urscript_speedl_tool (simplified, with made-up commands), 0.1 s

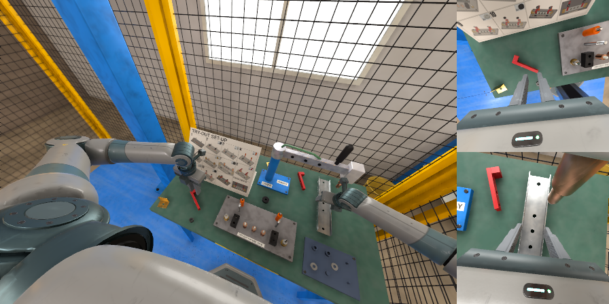R 515 783 357, 17 91 38, 92 -1 -40, 62. L -159 656 358, 0 100 0, 89 0 -46, 25. Base. Camera 1668, 0 73 68, 100 0 0

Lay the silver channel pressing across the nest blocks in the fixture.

right: speedl(in_tool([-0.049, -0.158, -0.172, 0.25, -0.17, -0.70]), a=5)
right: rq_move(152)
left: speedl(in_tool([-0.103, -0.155, 0.062, -0.01, 0.00, 1.13]), a=5)
left: rq_move(205)
set_base([0.000, 0.000, 0.00])
